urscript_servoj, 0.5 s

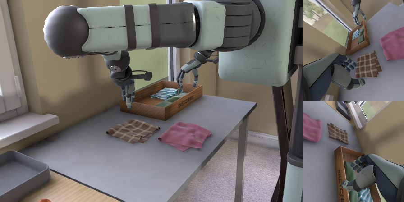R joints 134 40 -19 116 -30 -2 -84, 426 -311 867, 5 2 -100, 73 68 5, 45, tips 13 10 104, 18 68 105, 3 68 105, -11 69 102. L joints 93 55 75 125 36 12 -85, 428 94 912, 5 -8 -100, -54 84 -9, 40, tips 12 -13 104, 18 -66 105, 3 -65 106, -10 -66 102. Torso joints 743. Base. Camera -142 781 1223, 54 -77 -33, -83 -56 -4
servoj([2.3310, 0.6955, -0.3403, 2.0217, -0.5229, -0.0321, -1.4621]) # right
rq_move(112) # right
set_thumb([0.013, 0.010, 0.104]) # right
set_index([0.018, 0.068, 0.105]) # right
set_middle([0.003, 0.068, 0.105]) # right
set_ring([-0.011, 0.069, 0.102]) # right
servoj([1.6249, 0.9602, 1.3100, 2.1798, 0.6341, 0.2073, -1.4861]) # left
rq_move(129) # left
set_thumb([0.012, -0.013, 0.104]) # left
set_index([0.018, -0.066, 0.105]) # left
set_middle([0.003, -0.065, 0.106]) # left
set_ring([-0.010, -0.066, 0.102]) # left
set_torso([0.743])
set_base([0.000, 0.000, 0.0000])

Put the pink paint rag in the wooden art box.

servoj([2.2693, 0.6219, -0.2842, 2.1407, -0.5388, -0.0703, -1.6994]) # right
rq_move(110) # right
set_thumb([0.013, 0.011, 0.104]) # right
set_middle([0.003, 0.069, 0.105]) # right
servoj([1.6256, 0.9611, 1.3104, 2.1799, 0.6345, 0.2055, -1.4857]) # left
set_thumb([0.012, -0.013, 0.105]) # left
set_ring([-0.010, -0.067, 0.102]) # left
set_base([0.000, 0.000, -0.0001])
